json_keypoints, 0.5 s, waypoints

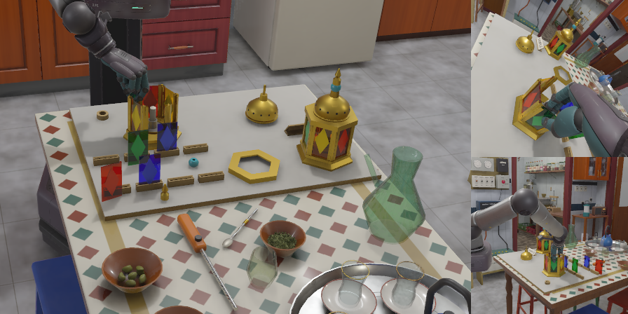R 517 103 119, 2 8 -100, 23 97 9, 0, tips 15 39 124, 24 54 125, 7 52 125, -10 43 56, -22 42 51. Camera 2153 218 1039, -83 8 -55, 4 100 8
{"arm": {"points": [515.0, 93.1, 238.5, 514.7, 93.6, 118.1, 519.3, 113.0, 119.8], "thumb": [15.3, 38.7, 124.1], "index": [24.0, 54.2, 125.5], "middle": [7.0, 52.3, 125.3], "ring": [-9.7, 42.5, 55.8], "little": [-22.1, 42.1, 50.7]}}

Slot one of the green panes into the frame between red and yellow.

{"arm": {"points": [514.4, 93.2, 235.8, 512.6, 85.4, 114.7, 521.2, 120.7, 117.8], "thumb": [15.3, 30.3, 124.1], "index": [24.0, 61.9, 125.4], "middle": [7.0, 63.7, 125.3], "ring": [-9.7, 41.0, 61.6], "little": [-21.1, 39.4, 56.4]}}
